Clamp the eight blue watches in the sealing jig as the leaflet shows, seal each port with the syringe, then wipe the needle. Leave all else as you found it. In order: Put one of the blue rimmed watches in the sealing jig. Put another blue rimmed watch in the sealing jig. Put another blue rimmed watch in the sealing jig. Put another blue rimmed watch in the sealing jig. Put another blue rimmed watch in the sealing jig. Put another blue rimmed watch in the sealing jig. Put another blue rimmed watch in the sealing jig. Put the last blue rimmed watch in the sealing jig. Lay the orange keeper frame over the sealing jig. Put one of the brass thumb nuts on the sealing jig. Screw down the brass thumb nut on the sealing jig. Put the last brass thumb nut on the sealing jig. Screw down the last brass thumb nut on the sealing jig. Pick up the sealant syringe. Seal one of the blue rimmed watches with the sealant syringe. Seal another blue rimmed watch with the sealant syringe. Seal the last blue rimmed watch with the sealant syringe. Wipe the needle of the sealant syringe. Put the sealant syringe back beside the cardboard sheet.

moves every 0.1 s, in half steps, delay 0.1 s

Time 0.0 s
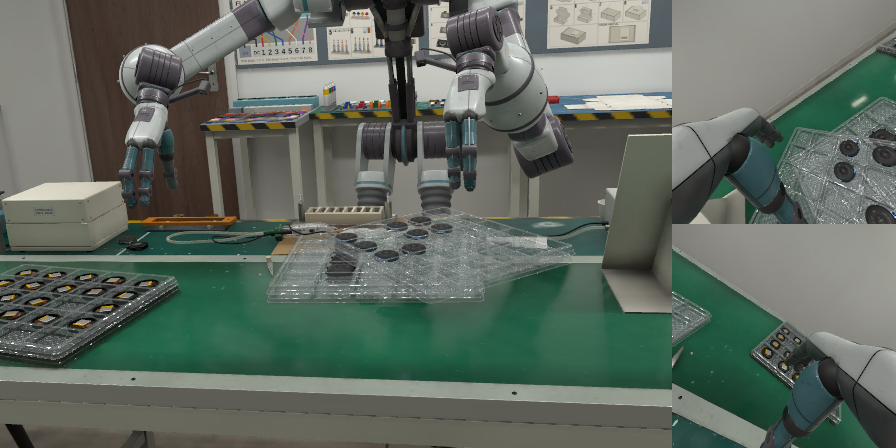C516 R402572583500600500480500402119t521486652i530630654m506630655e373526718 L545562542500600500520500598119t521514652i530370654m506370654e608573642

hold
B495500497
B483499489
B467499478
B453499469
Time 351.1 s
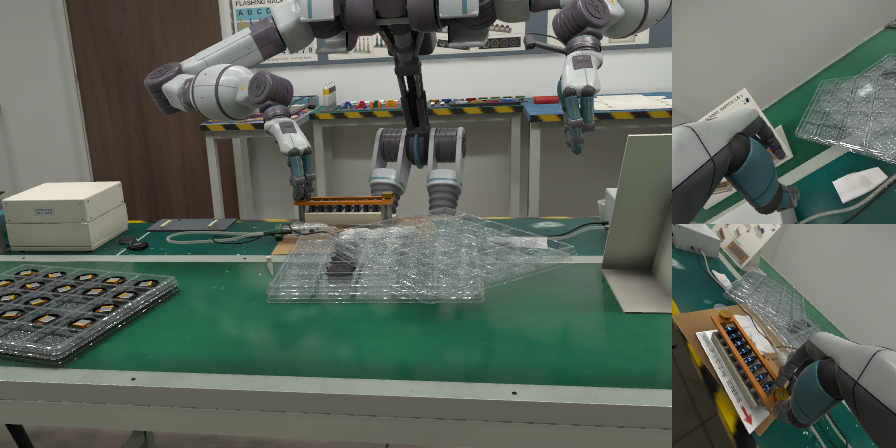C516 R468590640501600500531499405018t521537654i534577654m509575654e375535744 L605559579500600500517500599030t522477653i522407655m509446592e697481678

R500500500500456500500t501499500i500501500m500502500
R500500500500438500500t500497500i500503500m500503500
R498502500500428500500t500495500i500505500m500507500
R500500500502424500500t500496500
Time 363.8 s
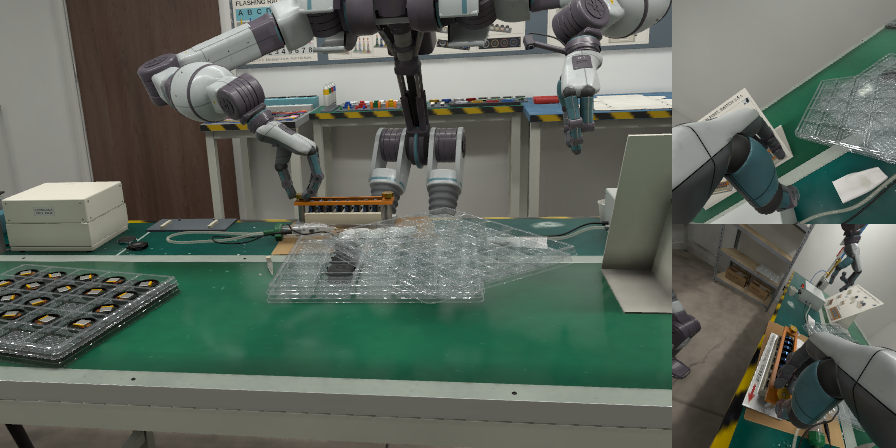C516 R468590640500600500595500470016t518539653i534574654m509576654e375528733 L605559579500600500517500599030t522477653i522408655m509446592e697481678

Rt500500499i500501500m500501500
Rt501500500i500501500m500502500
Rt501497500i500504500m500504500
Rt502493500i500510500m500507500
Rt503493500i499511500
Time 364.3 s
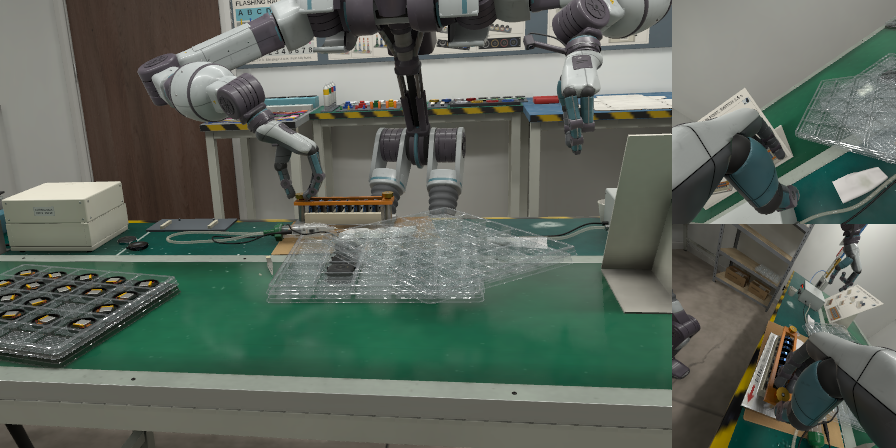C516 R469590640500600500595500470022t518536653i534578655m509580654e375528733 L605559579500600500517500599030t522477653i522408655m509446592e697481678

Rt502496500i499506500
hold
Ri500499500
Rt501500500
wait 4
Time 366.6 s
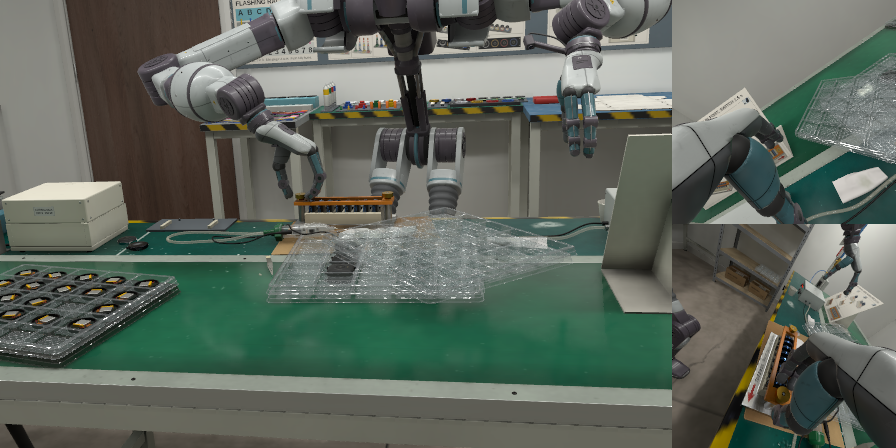C516 R468590640500600500595500470034t521531653i534585655m509585654e375528733 L605559579500600500517500599119t522514652i530371654m506371655e697481678

R500498500 L494500501t500499500i500501500m500501499
R500492500 L479504506
R500482500 L456508513t500495501i500502500m500502500
R498464502502504500500e492478500 L423516522498498498500i500503500m500504500
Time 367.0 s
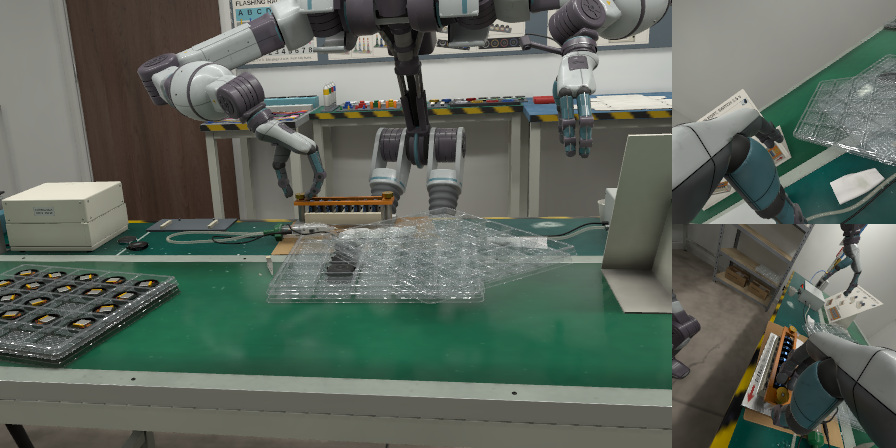C516 R468589640500600500595500470034t521531653i534585655m509585654e375527733 L603560580500600500517501599119t522513652i530372654m506371654e697482677

R491448508503512495500t500499500i500501500m500502500 L394520530496498499500t500493501i500504500m500503500
R475446519508528488500 L381524535i500505501m500505500
R458458535512544481500t500497500i500503500m500503500 L377524536496500499500t500494500i500506500m500506500
R445472548515560474500i500502500 L375522538t500495500i500507500m500506500e428620417
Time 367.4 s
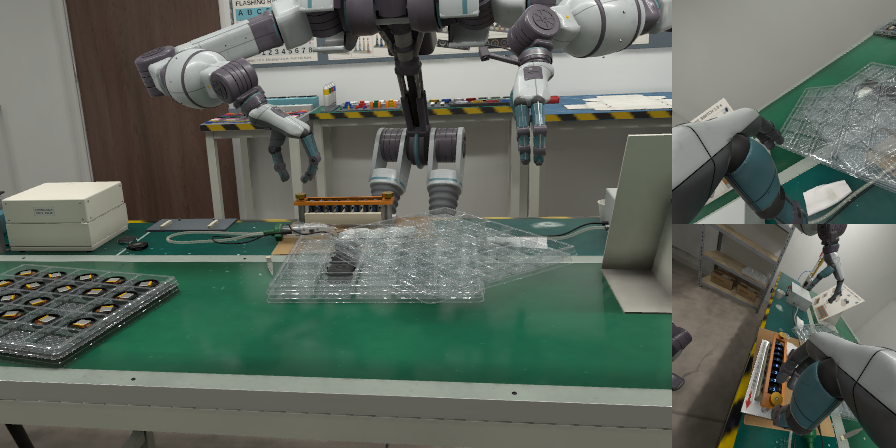C516 R465579642506600503590496457036t521530653i534586655m509586654e372522738 L581564586500600497516503599108t522505653i529378654m506376654e692499666

R436480556518572470500i500502500m500502500 L373522539495500497500t500494500m500506500e415620416
R433484561520576467500t500498500i500502500m500502500 L375522536495498497500t500494500i500506500m500506500e401618416
R433486561518578468500t500498500i500502500m500503500 L375524536t500493500i500506500m500507500e390614421
R435486560518578468500t500497500i500503500m500503500 L375524536498498498500t500493500i500506500e381606427
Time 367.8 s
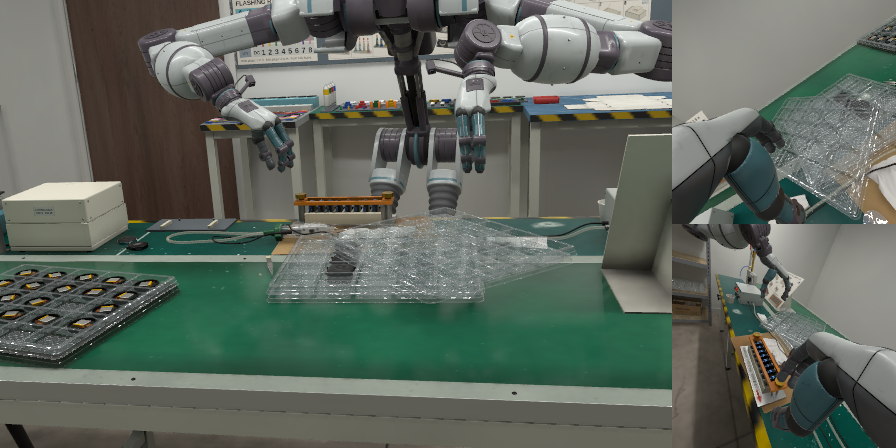C516 R453575654529595507556489418041t521527653i534589655m509589654e368510765 L555568593501600494515506599093t522498653i529386654m506384654e675523650

R435486562518576468500 L375526536496500499500t500494500i500506500m500506500e372598435
R437486562518572470500t500497500i500503500m500503500 L375524536495500497500t500494500i500506500m500505500e367588442
R444488556517566472500m500502500 L377526536497500496500t500495500i500506500m500507500e363578449
R460490541512550479500t500498500i500502500 L375522536496498499500t500495500i500506500e360566457
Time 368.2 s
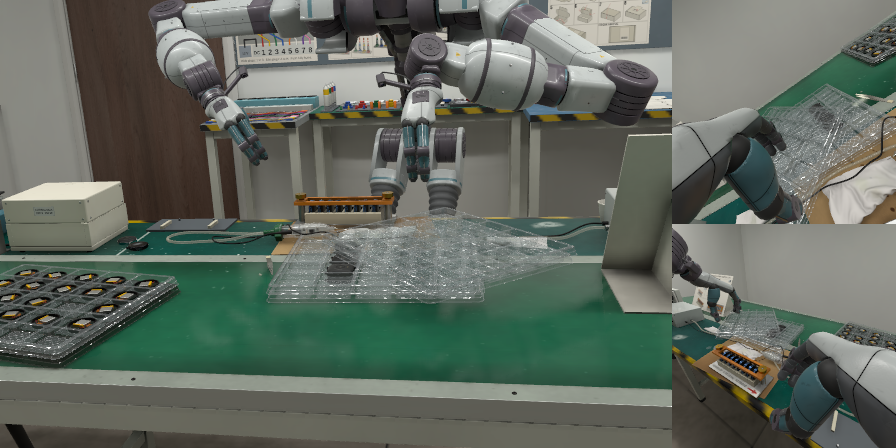C516 R441571666551586497503495400047t521524653i534592655m509592655e371490791 L530573601502600492514508599078t522491653i529394654m506391654e650544636

R477496525507530486500 L379526535496498499500t500495500i500506500m500505500e364558467
R488498511503514495500 L390524529t500495500i500506500m500505500e376546475
R496502503502504500500 L402526522m500505500e392538484
R500500500 L415526516t499497500m500505500e412528492
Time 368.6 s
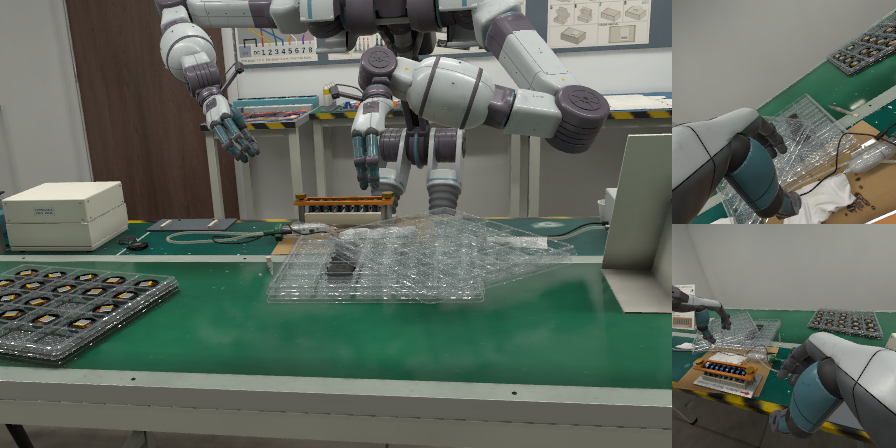C516 R437570671557582490483500402050t521523653i534594655m509593655e374480800 L506578607503599490513510599065t522485653i529401654m506398654e622556629

L427524511t500498500i500502500m500501500
L435524509498500500500t500501500i501500500
L441524510t500499500i501500500m500501500
L454518505t500495500i500503500m500502500
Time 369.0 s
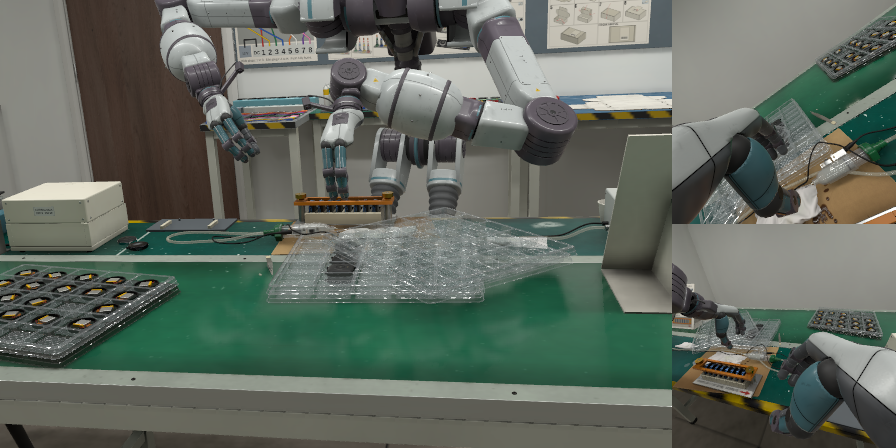C516 R437570671556582490483500401050t521523653i534594655m509593655e374480800 L491583610503599489513510599062t522483653i530403654m506400654e605561628

L472510502t500499500i500499500
Li500499500
L498502502
L500500502e503494495
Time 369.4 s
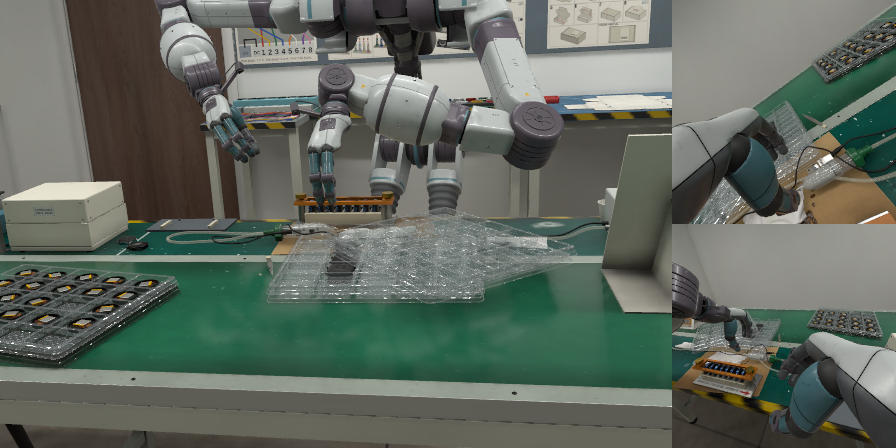C516 R437570671556582490483500401050t521523653i534594655m509593655e374480800 L485585610503599489513511599059t522482653i530402654m506402654e598563628

hold
hold
R500500500 L488502500i500499500m500499500
L474504501498500500500t500502500i500498500m500498500
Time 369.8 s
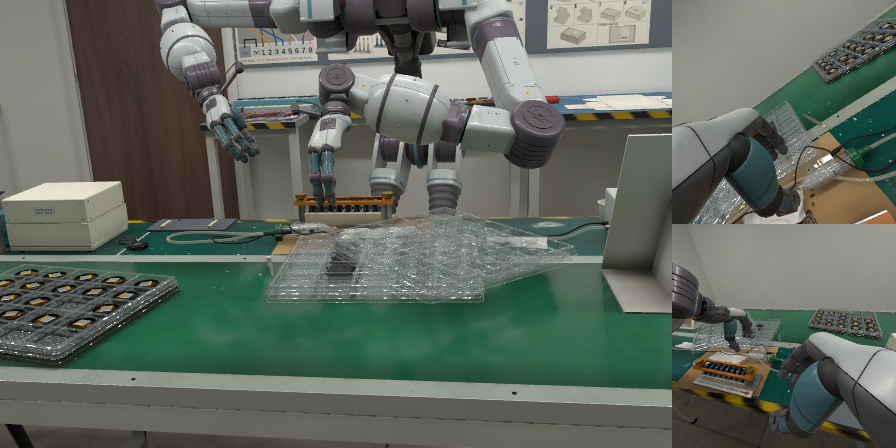C516 R437570671556582490483500401050t521523653i534594655m509593655e374480800 L485585611503599489513511599060t521482653i530402654m506402654e599563628

L454508505494500501500t500503500i500497500m500497500
L438512507492500502500t500502500i500498500m500499500
L430516508492500502500t500503500i500497500m500497500e435506501
L434518508494500501500t500502500i500499500m500499500e439502500
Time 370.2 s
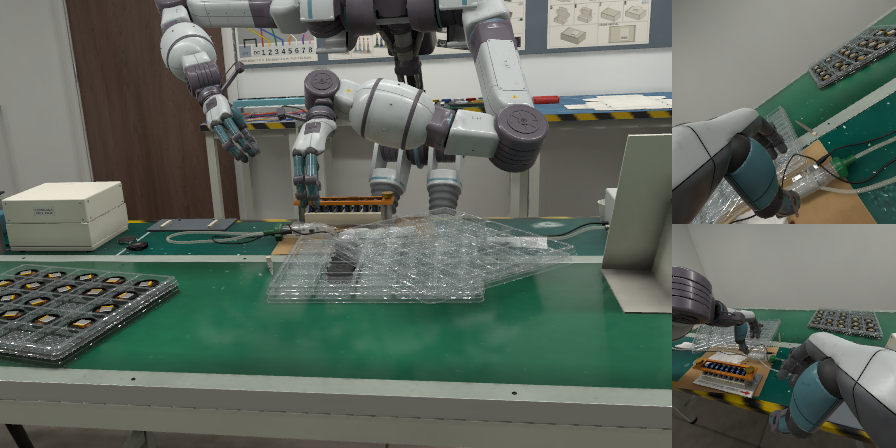C516 R437570671556582490483500401050t521523653i534594655m509593655e374480800 L475587611502599485513514598064t521484653i530400654m506400654e590564628

L449526502496500501500t500503500i500498500m500498500
L463534499496502501500
L477538497t500501500
L489538496
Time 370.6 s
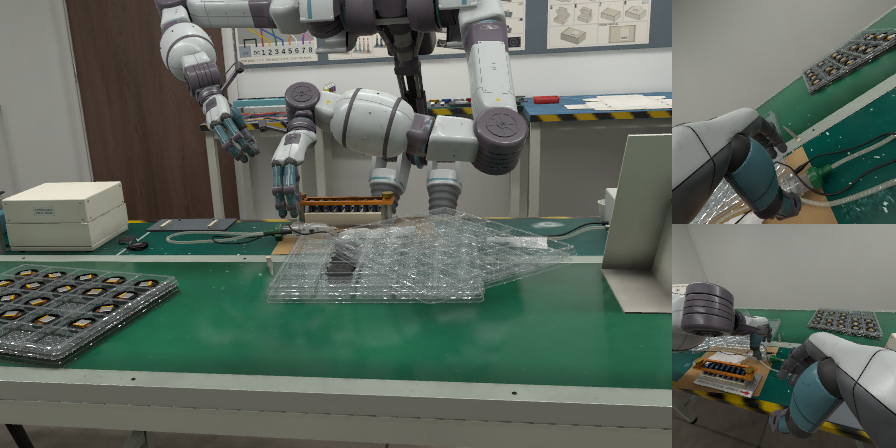C516 R437570671556582490483500401050t521523653i534594655m509593655e374480800 L465593612502598482514517598069t521487653i530398654m506398654e580566629

L495536495
L499532494
L501524494e505502503
L501520496e504500501
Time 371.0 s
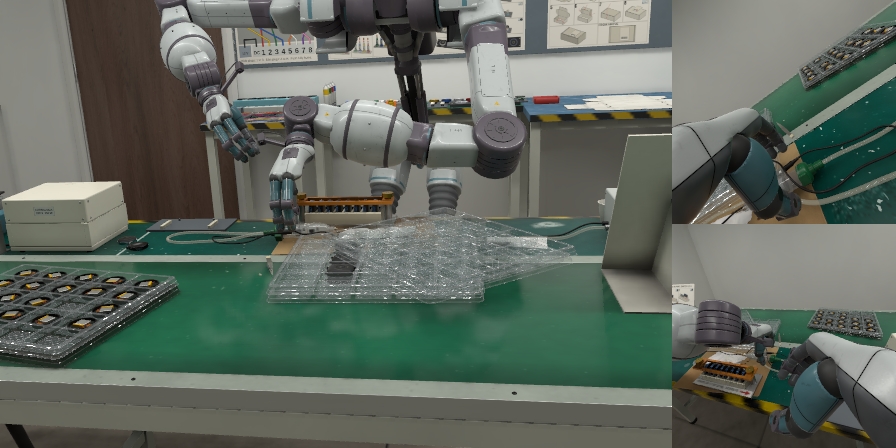C516 R437570671556582490483500401050t521523653i534594655m509593655e374480801 L464600611502598482514517597069t521487653i530397654m506398654e580568631

L500514498
L500512500
hold
Lm500499500
